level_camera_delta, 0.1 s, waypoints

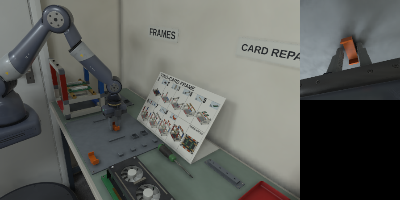R -153 528 831, -1 100 0, 82 1 57, 33. Base. Camera 547, 2 41 91, 100 -5 0

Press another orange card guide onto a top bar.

R500505500500499500467 B500500500
